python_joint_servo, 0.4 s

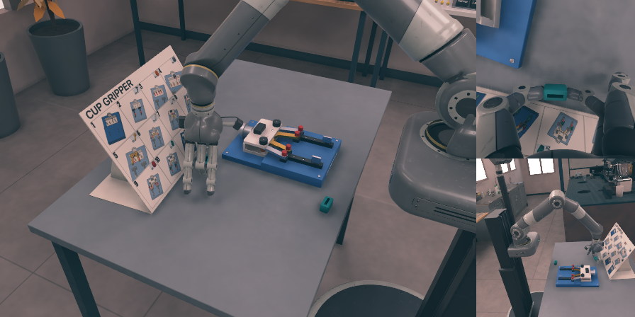R joints 11 50 20 95 -37 46 -98, 639 42 31, 0 0 -100, -31 95 0, 35, tips 0 -31 158, 30 109 170, 0 27 160, -30 112 167. Torso joints 831. Base. Camera 183 821 750, 33 -72 -61, -91 -42 0
arm.servo_j([0.192, 0.869, 0.358, 1.662, -0.644, 0.807, -1.711])
arm.gripper.move(0.035)
arm.move_thumb(0.000, -0.031, 0.158)
arm.move_index(0.030, 0.109, 0.170)
arm.move_middle(0.000, 0.027, 0.160)
arm.move_ring(-0.030, 0.112, 0.167)
torso.move(0.831)
base.move(0.000, 0.000, 0.000)

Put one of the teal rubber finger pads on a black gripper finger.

arm.servo_j([0.284, 0.748, 0.404, 1.859, -0.664, 0.734, -1.824])
arm.gripper.move(0.020)
arm.move_thumb(0.000, -0.024, 0.156)
arm.move_index(0.030, 0.109, 0.169)
arm.move_middle(0.000, 0.017, 0.157)
arm.move_ring(-0.030, 0.100, 0.175)
